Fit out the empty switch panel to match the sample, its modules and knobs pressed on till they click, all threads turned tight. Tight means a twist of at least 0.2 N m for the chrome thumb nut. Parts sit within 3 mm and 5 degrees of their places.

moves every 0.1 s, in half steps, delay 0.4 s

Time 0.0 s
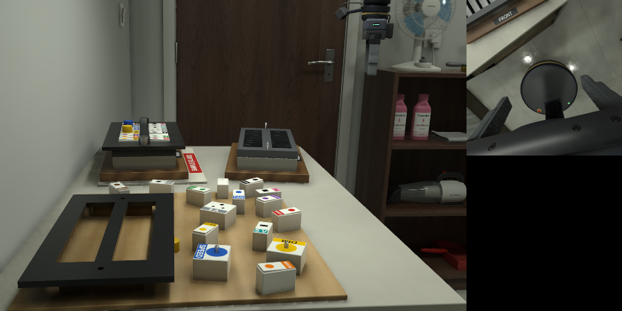C513 R587517557500600501520499598110e657421525

hold
B502503502
B508510509
R499500499 B517520518
B525530526
B531538532
B535545538
B538548541
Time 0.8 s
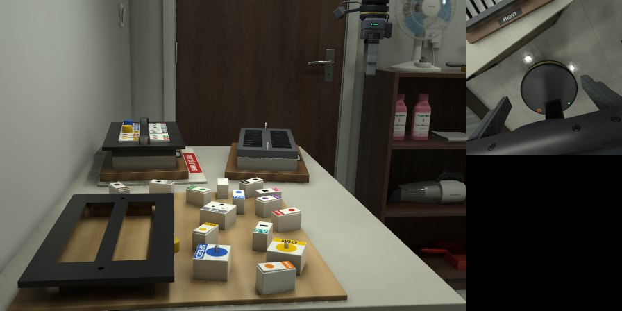C513 R584517553500600500518500598110e655421524

B538549542
B538549542
B536545540
B532539534
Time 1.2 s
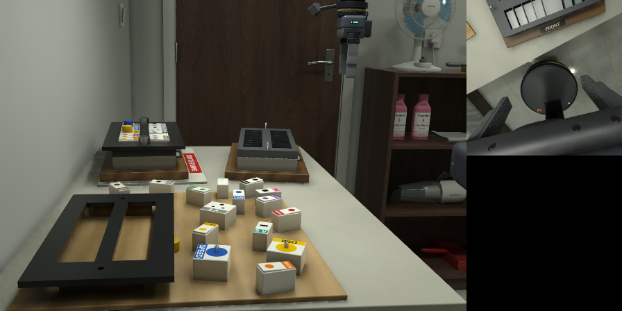C513 R563517527500600500508500600110e639421507

B526532528
B519524521
B511514513
hold
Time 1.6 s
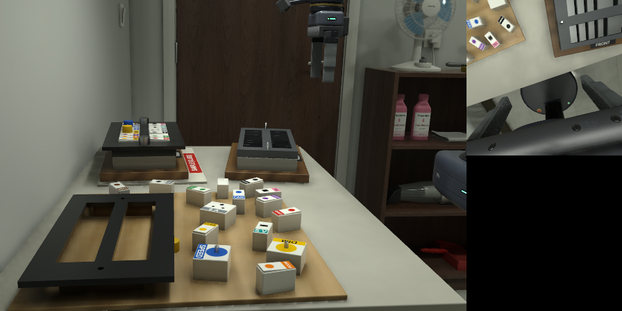C513 R543517494500600501496499600110e620421484

hold
hold
hold
hold
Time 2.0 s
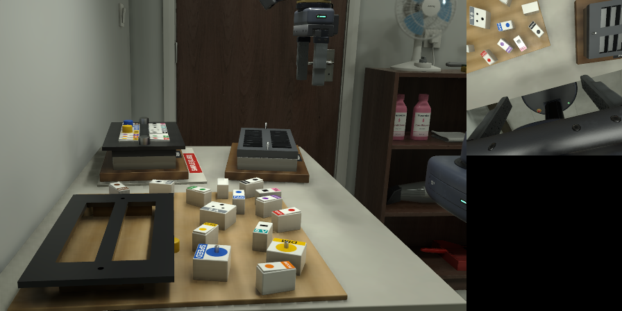C513 R536517479500600501490499600110e612421470

hold
R479506498500496503460
R452516494499492504460
R424526491499486507460
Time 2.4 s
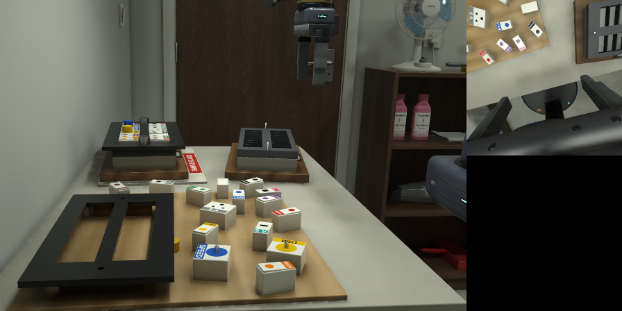C513 R536517480500600501491499600110e612421470

R404532488498482510460
R393534485498480510465
R390536485498480510500
R390536485497480511500
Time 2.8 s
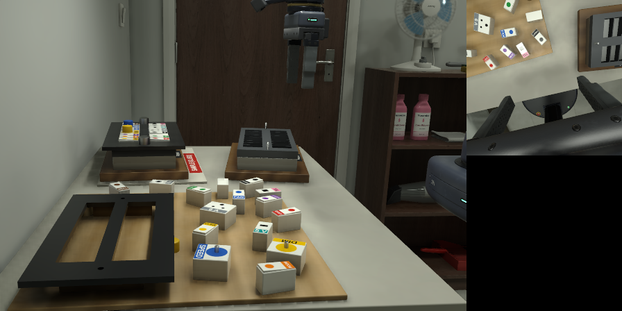C513 R529520479498600500486500599096e608422471

R387536485496480513500
R390536485496480513500
R390536485496480510500
R388536483496480510500
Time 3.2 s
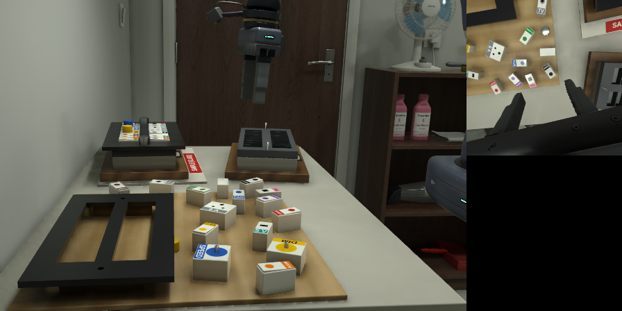C513 R506527475491600498472500596060e589429471

R388536483494480511500
R390534485494480511500
R390536485494480511500
R405548486494482511500
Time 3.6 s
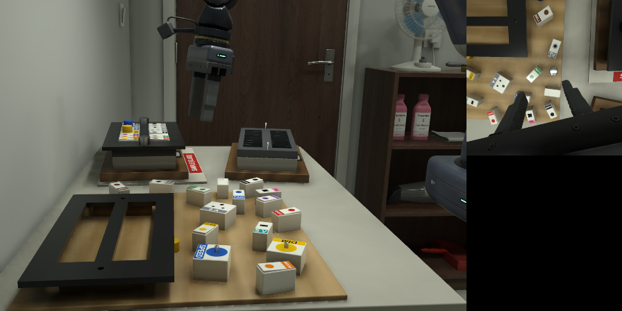C513 R484535472486599494459500591056e570441471

R425560489496486510500
R458556494
R486546497
R500524500
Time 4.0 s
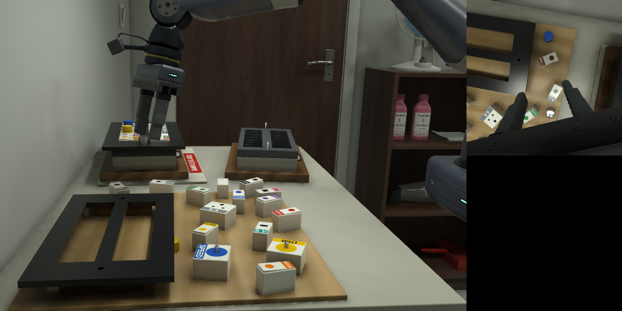C513 R458544468480597486445500583056e553460471

hold
R501498501
hold
hold
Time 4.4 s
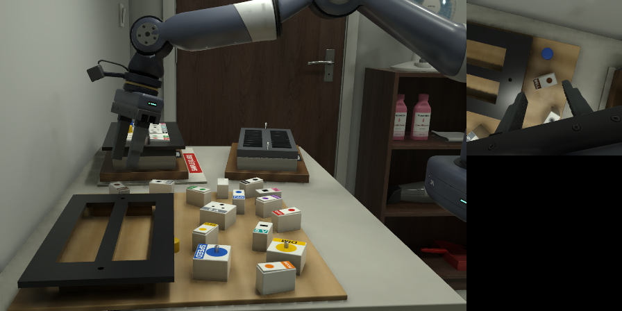C513 R450556466478596484441500581056e545475472

hold
hold
R504496501
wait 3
R496514499500498500500
R493530496500496500500
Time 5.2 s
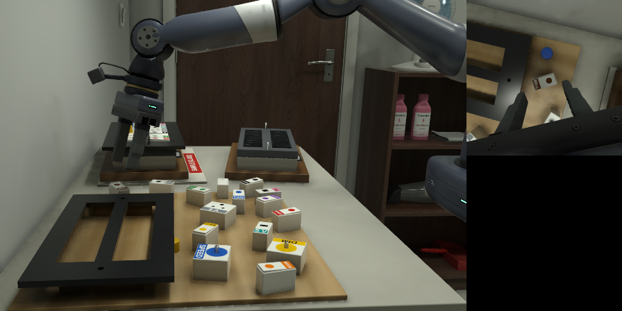C513 R450556467477596484441500581056e545475472

R492542494
R490542493500498500500
R493538493
R496526496
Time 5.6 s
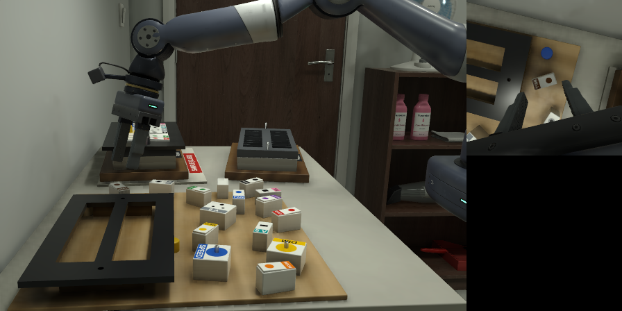C513 R450557467477596484441500581056e544476472

R499510499
hold
hold
R503498500499500501477
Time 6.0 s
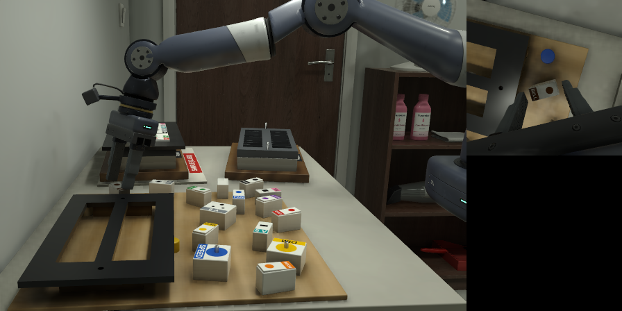C513 R447567465478596484439500579056e541484471

hold
R501498501500500500500
hold
R500496500
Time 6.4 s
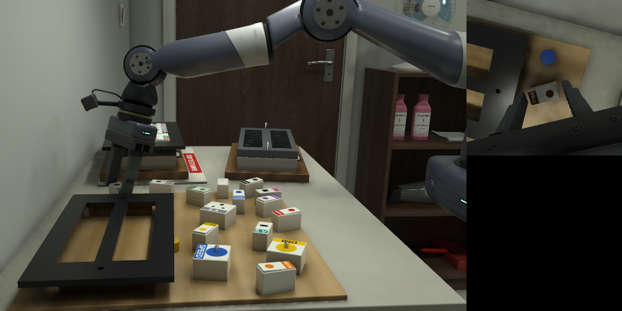C513 R447568465478596483439500579056e541486471

R503474500
R503448500
R503414503
R507394510500498500500
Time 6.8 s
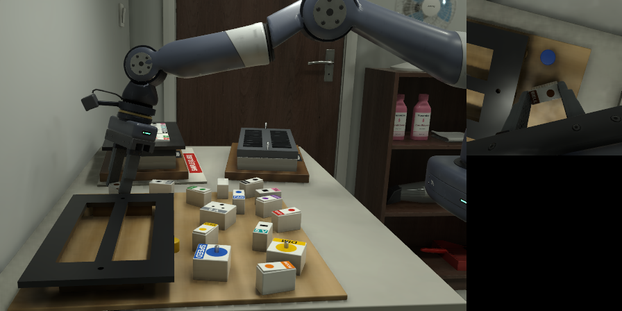C513 R447568465478596483439500579044e541486471

R524396533500492500500
R539414557500486500500
R551448581500482500500
R561478594500478500500
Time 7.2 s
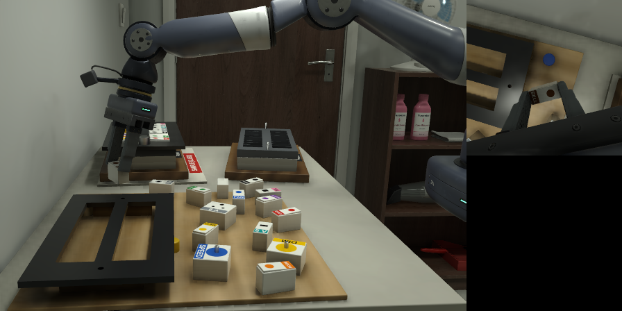C513 R447555465478596483439500579044e542480471

R567494603500476500500
R567498603500476500500
R565502601500478500500
R565502604500478500500
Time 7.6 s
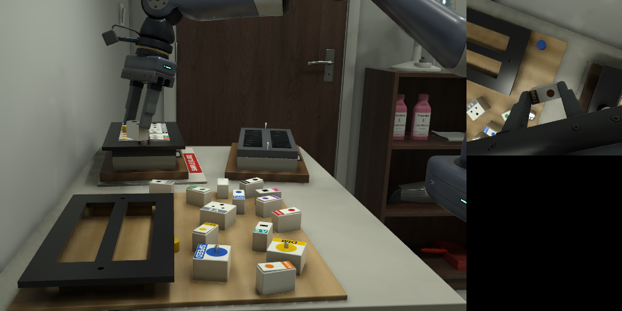C513 R456540479480596481431500572044e549467477

R567500603501476499500
R567500603501476499500
R564502600500476500500
R565500601500476500500
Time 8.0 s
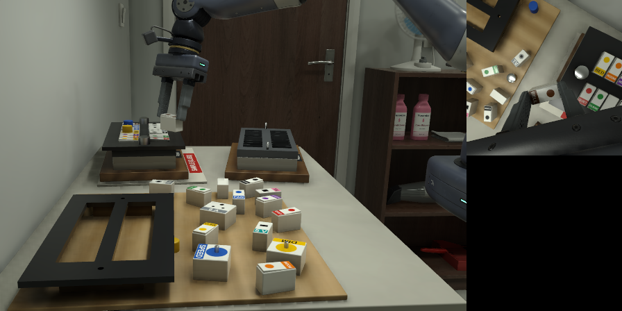C513 R470540501483596477419500559044e556459488

R567500603500476500500
R565500601500478500500
R567502603501478499500
R565500601503476500500
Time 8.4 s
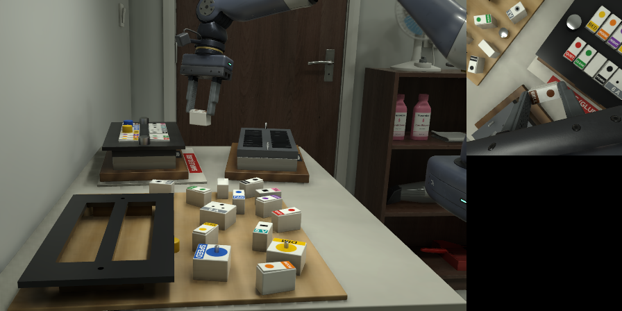C513 R484540524488596475410500543044e562457500

R564500600500476500500
R565502601500478500500
R564506597500478500500
R558512588501480501500
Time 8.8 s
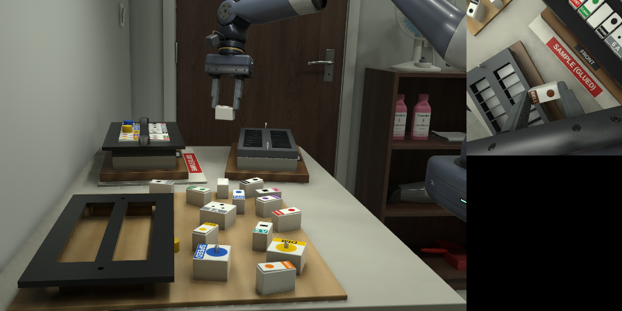C513 R498541547493596473404500527044e567459512

R538526558500486500500
R518534527
R506524506501498499500
R501508499
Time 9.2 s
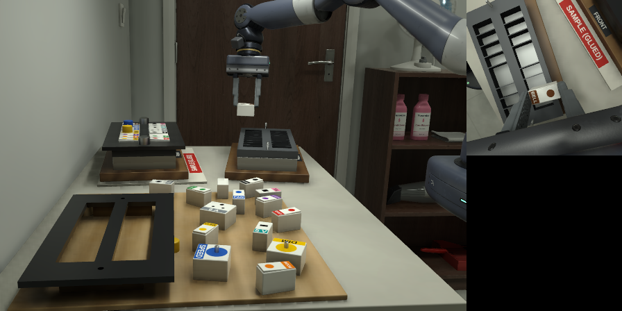C513 R512542568497596472400500510044e571467524

hold
hold
hold
hold
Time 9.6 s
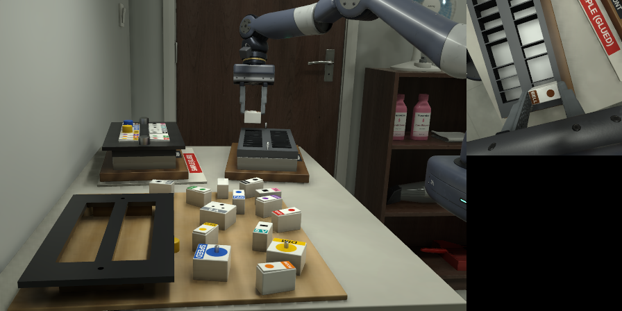C513 R515547574499596472400500505044e572473529

hold
R501496496
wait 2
R501500499
hold
R504508499
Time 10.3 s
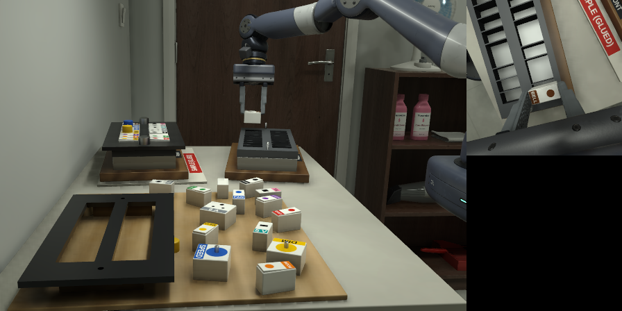C513 R515547574499596472400500505044e572473529

R507522499501502501500
R507530499501504501500
R504524499
R503516497
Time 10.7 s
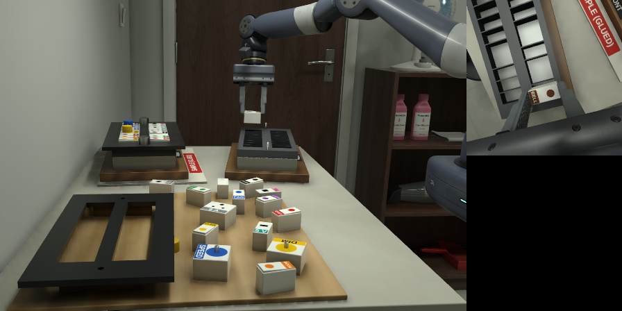C513 R515548574499596472400500505044e572473529

R501506499
hold
hold
R500508500500500500500
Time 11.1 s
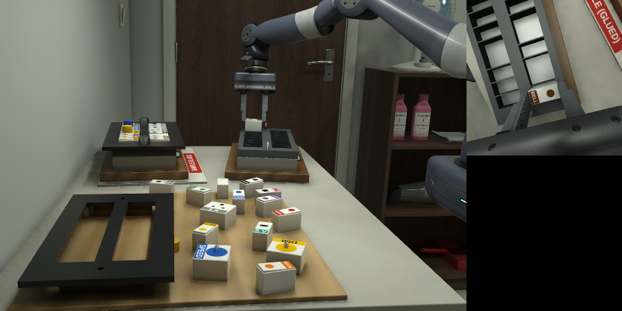C513 R516553574498596473400500507044e572473529

R500516500
R499528499
R500536497
R499534496
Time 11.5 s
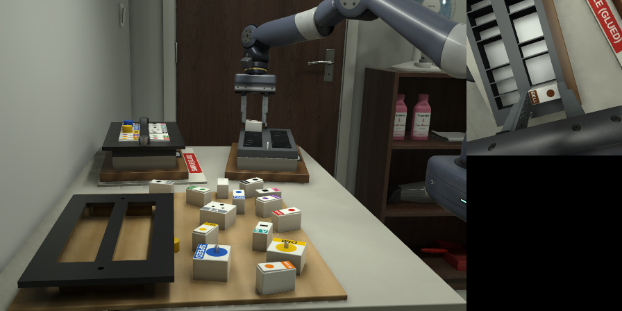C513 R516554574498596473400500506044e572473529

R499540496
R499536496
R499530496
R500512497
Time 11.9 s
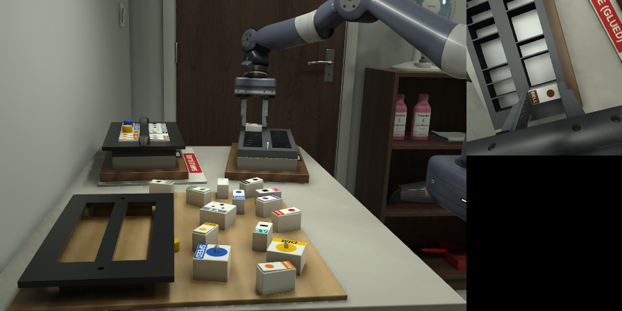C513 R516556574498596472400500506044e571474530

R500494500
R500490500
hold
hold
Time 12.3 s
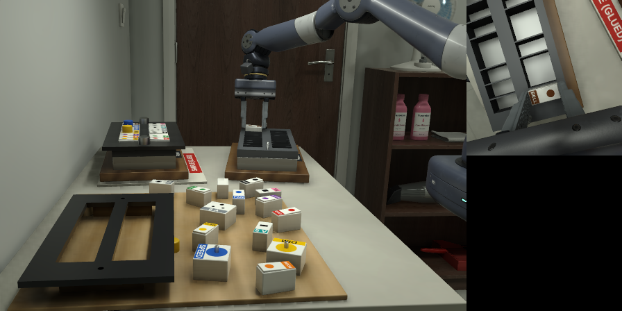C513 R516557573498596473400499507044e571475530

R500490500500500500512
hold
hold
hold
R501486496
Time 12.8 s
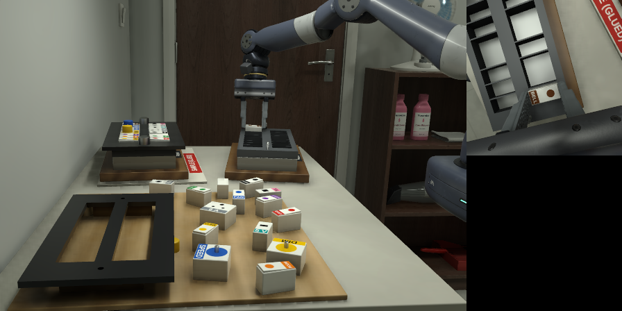C513 R516557574498596472400500506044e571475530

R501462496
R497444475501494501500
R492442438504486501500
R487456404506478500500
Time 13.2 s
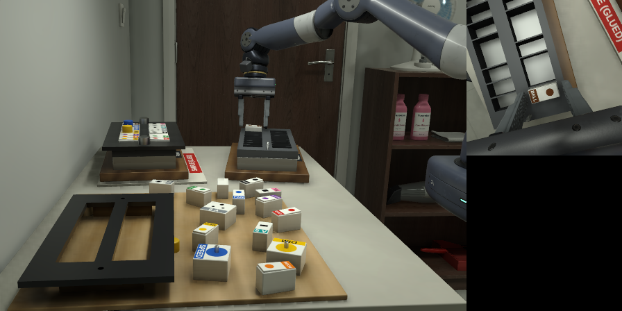C513 R516556574498596472400500506056e571475530

R484482387506474500500
R483498377506472500500
R484502375506472500500
R483502380506472500500
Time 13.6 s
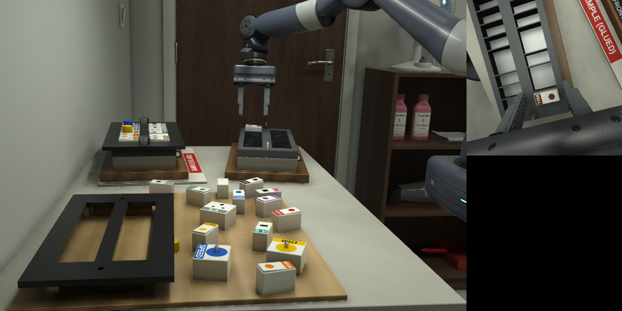C513 R515546567499596474400499501056e572465524

R483504377506472503500
R483504377506472503500
R483502380506472503500
R482502378506472503500
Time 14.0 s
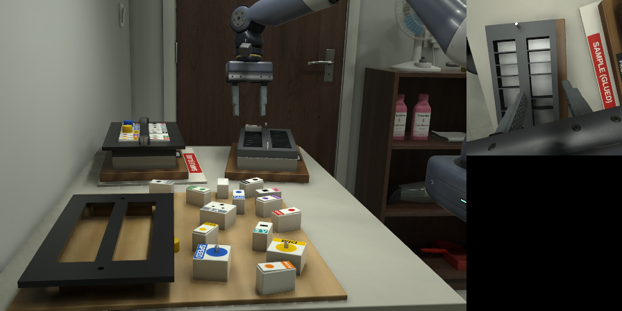C513 R511544542504598478402500481056e572452509

R482502378504472501500
R482502378504472501500
R480504380504472504500
R482502378504472504500
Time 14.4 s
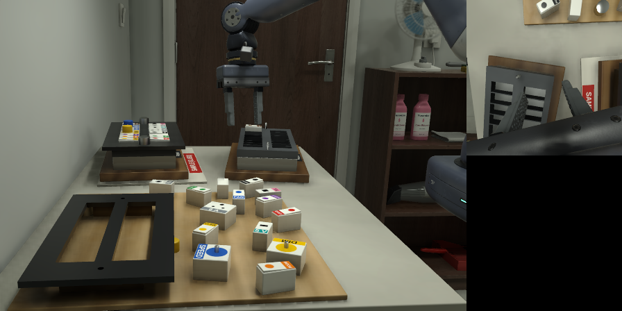C513 R507545515506599484408500460056e570445494

R483502380504474504500
R482502381504472504500
R480502382503472506500
R480502380503472506500
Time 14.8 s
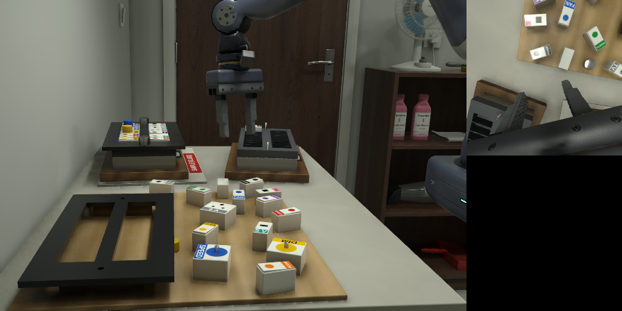C513 R503546488507599490419500442056e569443480

R480502380503472506500
R480504380503472506500
R480502380503472506500
R482508384501474504500
